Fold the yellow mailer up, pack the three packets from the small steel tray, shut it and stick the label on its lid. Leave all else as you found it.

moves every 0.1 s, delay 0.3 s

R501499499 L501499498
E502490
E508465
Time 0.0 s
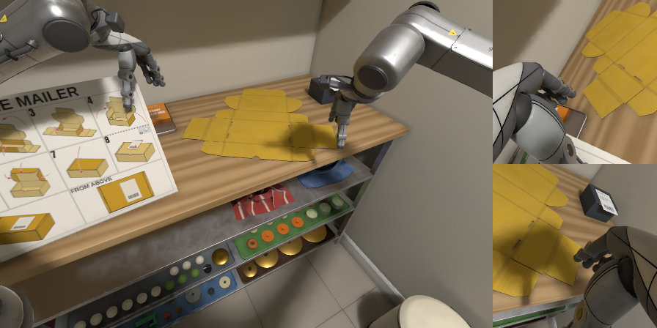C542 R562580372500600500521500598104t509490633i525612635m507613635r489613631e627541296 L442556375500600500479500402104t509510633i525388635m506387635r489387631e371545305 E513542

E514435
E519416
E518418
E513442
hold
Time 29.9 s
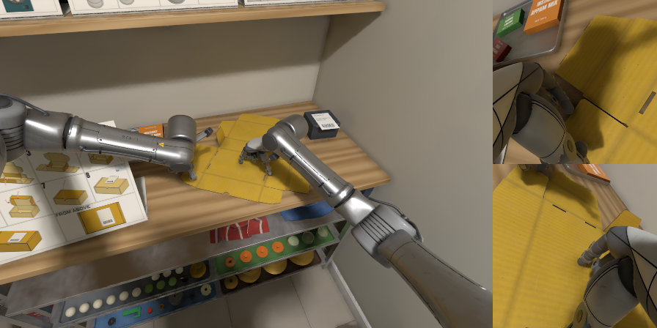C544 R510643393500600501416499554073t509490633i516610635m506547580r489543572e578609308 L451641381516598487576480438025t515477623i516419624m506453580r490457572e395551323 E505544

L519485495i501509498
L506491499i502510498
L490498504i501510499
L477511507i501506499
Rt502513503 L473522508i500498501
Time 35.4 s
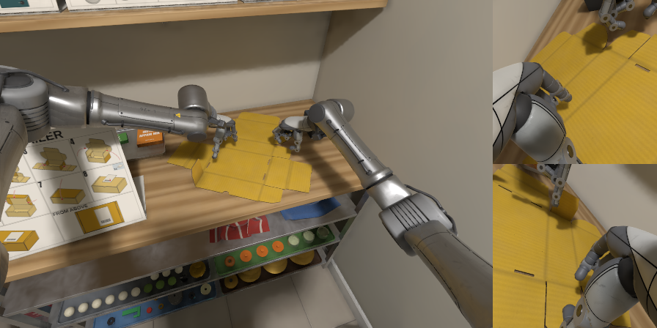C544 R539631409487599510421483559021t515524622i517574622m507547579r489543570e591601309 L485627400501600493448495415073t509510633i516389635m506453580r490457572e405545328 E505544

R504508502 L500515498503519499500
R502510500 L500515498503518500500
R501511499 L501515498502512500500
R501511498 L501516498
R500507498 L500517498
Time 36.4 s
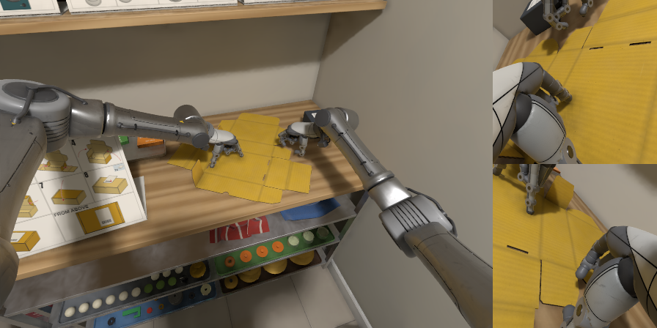C544 R544639413484598512422480559023t515523622i517578623m506547581r489543571e591602309 L485643401501600501416501446074t509512632i516390635m506453580r490457572e409552331 E505544

Li501496499
Lt501496501
Li501495498
hold
R499501501 Lt501495502
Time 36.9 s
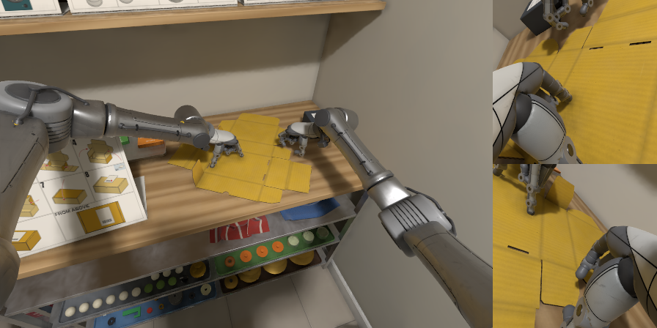C544 R544639413484598512422480559023t515523622i517578623m506547581r489543571e590602310 L485643402501600501416501446074t508512632i516390635m506453580r490457572e410553331 E505544

R499501502
Lt501494502
Lt501493502
Li501499500
hold
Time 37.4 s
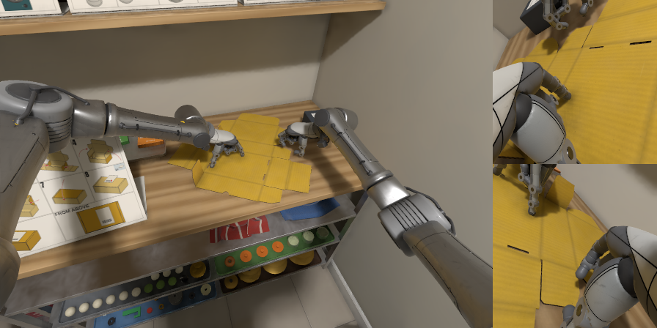C544 R544639414484598512422480559023t515523622i517578623m506547581r489543571e590602310 L485643402500600501416501446076t508512632i516387633m506453580r490457572e410552331 E505544

Lt501493502i501500500
hold
Lt501492502i500501500
Li500503501
Li500505502
Lt501491502i500507502
Lt501490503i500509503
Li501510503
Li501511503
Lt501491502i501512503
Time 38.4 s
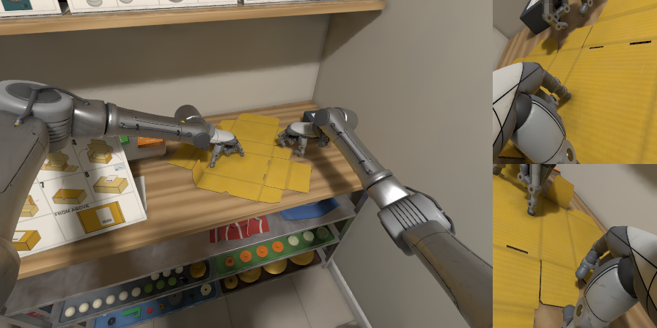C544 R544639414484598512422480559023t515523622i517578623m506547581r489543571e590602310 L485643402500600501416501446077t508513632i516387634m506453580r490457572e410552331 E505544

R499504501
R498510502 Li501513503
R497513502
R498512501 Lt501491502i501514503
R497508501 Lt501492502
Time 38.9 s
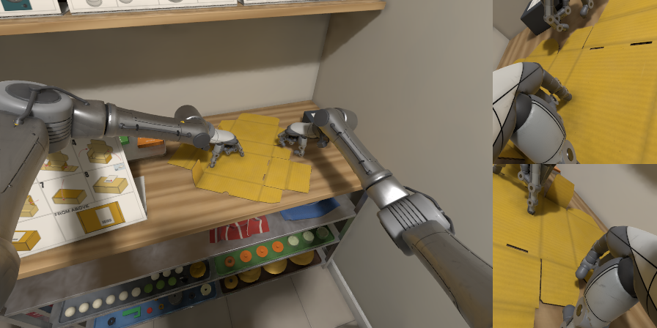C544 R544640414484598512422480559023t515523622i517578623m506547581r489543571e589602310 L485643402501600501416501446076t508513632i516388634m506453580r490457572e410553331 E505544

R495504501
R492502502
R490502502
R492502502
R495502501
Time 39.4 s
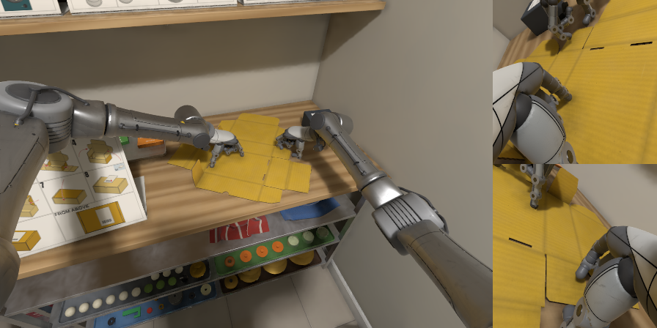C544 R542644415484598512422480559023t515523622i517578623m506547581r489543571e587602311 L485643402501600501416502446077t508514631i516389634m506453580r490457572e410553331 E505544

R497499500t500502501
R497494500t500503501
R496488500t501504501 Lt501492502
R494483501t501505500
R490480502t501507499
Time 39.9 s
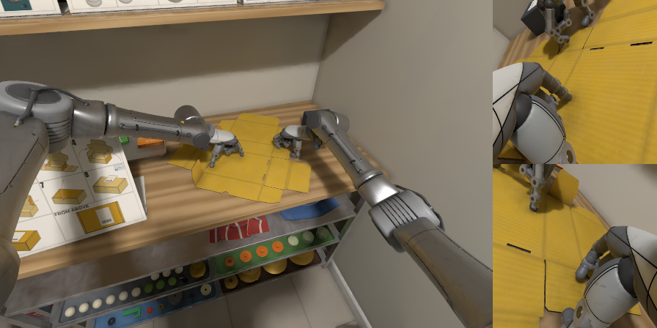C544 R540644416485598512422481559027t515519623i517578623m506547581r489543571e585601312 L485643402501600501416502446077t508514631i516389634m506453580r490457572e410553331 E505544

R485479504
R480479505t502510498
R477483505t502512498
R485489502t502513498
R501495498t503514498
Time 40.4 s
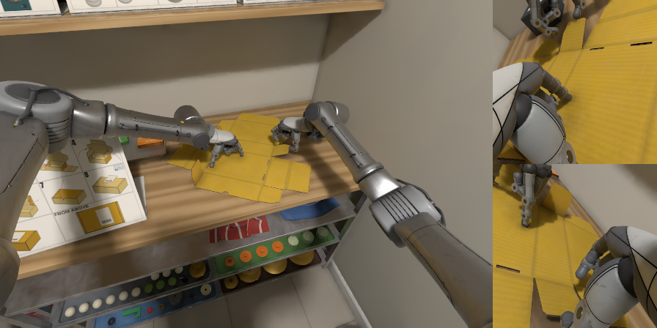C544 R536634417485598512422481559030t514516623i517578623m506547581r489543571e585599313 L485643402501600501416502446076t508514631i516390634m506453580r490457572e409553331 E505544

R517506494t502511499
R526517493t501505500
R524528493t499496501
R517536495t499493501
R509530497t499493501
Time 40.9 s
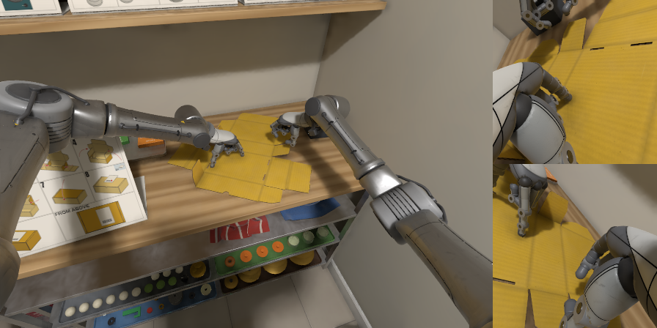C544 R538631416485598512422481559016t516530621i517578623m506547581r489543571e586597314 L486643402501600501416502446076t508514631i516389634m506453580r490457572e410553331 E505544

R503515499
R500503500
hold
hold
hold
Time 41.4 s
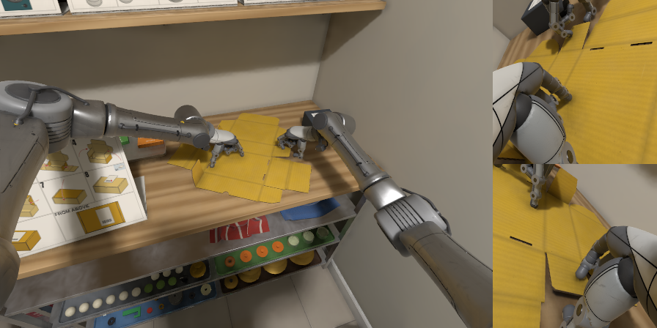C544 R544644414484598512422480559023t515523622i517578623m506547581r489543571e588602310 L485643402501600501416502446076t508514631i516389634m506453580r490457572e410553331 E505544

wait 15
R491501502
R484500505
R479495506
R479488506
R480480506
R479474506
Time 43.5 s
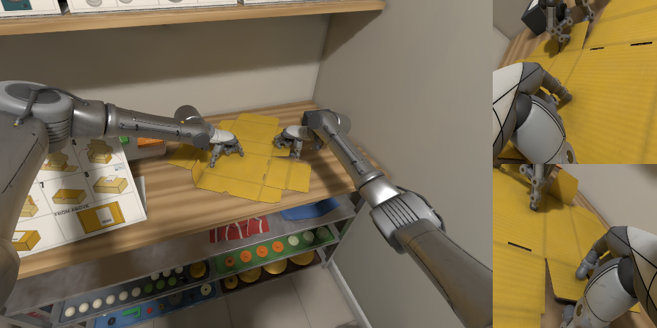C544 R540643416484598512422480559024t515523622i517579623m506547581r489543571e586602311 L485643402501600501416502446076t508514631i516389634m506453580r490457572e410553331 E505544

R474476507
R469482509 Li502513503
R465492509501500501500
R465500509502500503500
R468510508503500503500t500502500
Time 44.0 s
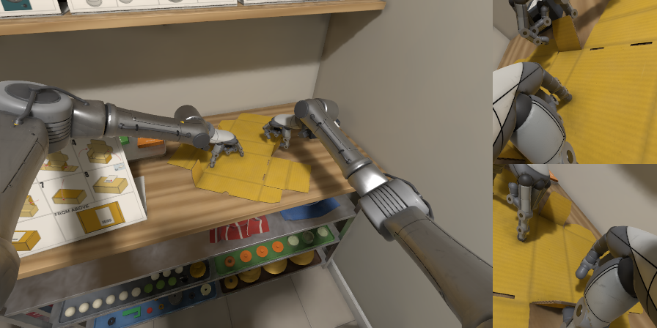C544 R528633419484598512422480559025t515522622i517579623m506547581r489543571e579597315 L485643402501600501416502446076t508514631i516389634m506453580r490457572e410553331 E505544

R473518507503500503500 Li501513503
R481524505502500502500
R489521503
R495493501501500501500
R499464498
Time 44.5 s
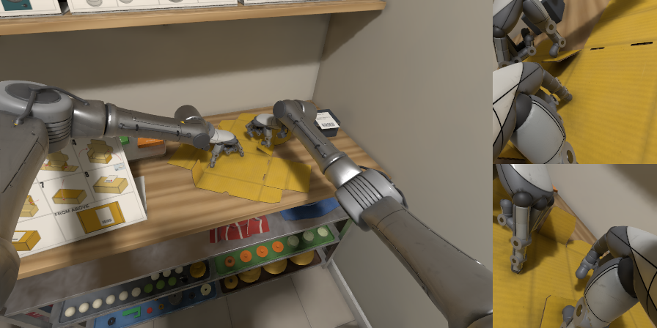C544 R512637423480597515423475558024t515523622i517579623m506547581r489543571e567593319 L485643402501600501416502446076t508513632i517389634m506453580r490457572e410552331 E505544

R504455489
R509464478
R513477465499500499500t500499500
R516487455498500499500
R518495449498500499500
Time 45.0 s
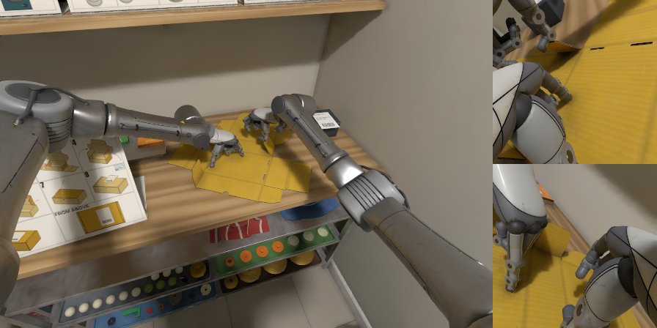C544 R510627421479596516423473558023t515523622i517579623m506547581r489543571e568594319 L486643402501600501416502446076t508513632i517389635m506453580r490457572e410552331 E505544

R518499448498500499500
R518505448498499498500
R518510448497499498500
R518515449
R517519450497500499500 Li501513503
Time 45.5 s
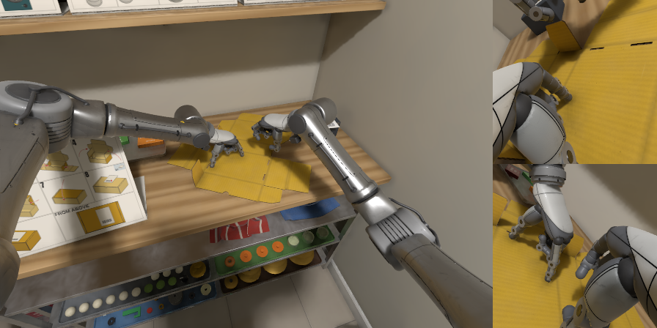C544 R519621397481597516423475559024t515523622i517579623m506547581r489543571e585609306 L485643402501600501416502446076t508513632i517389634m506453580r490457572e410553331 E505544

R516522452
R514524457498499499500
R510528471498499499500
R505530486
R501521496
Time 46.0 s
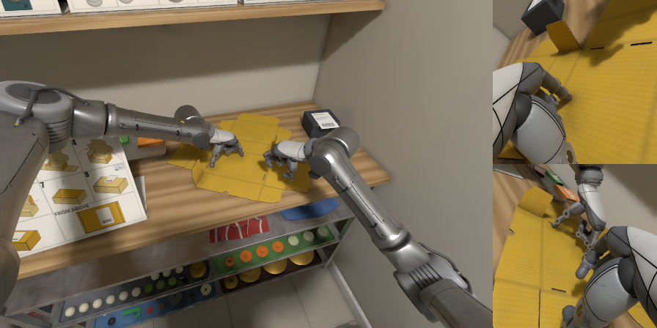C544 R528630371483598514423478560024t515523622i517579623m506547581r489543571e598623287 L485643402501600501416502446076t508513632i516389634m506453580r490457572e410553331 E505544

hold
hold
hold
hold
hold
